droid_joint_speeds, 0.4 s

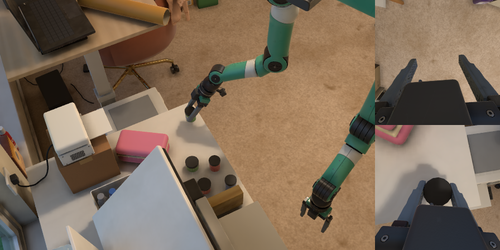R joints 56 -7 77 17 -41 -31, 221 -441 757, 44 -30 -85, -57 -82 -1, 45. L joints 0 4 51 0 -55 0, 229 200 675, 0 0 -100, 0 -100 0, 80. Torso joints 384. Base. Camera 953 440 2224, -38 -46 -80, -70 71 -8

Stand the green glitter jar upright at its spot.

[0.11, 0.23, -0.59, 0.14, 0.34, -0.16, 0.56, 0.00, 0.00, 0.00, 0.00, 0.00, 0.00, 0.00, 0.000, 0.000, 0.000, 0.000]
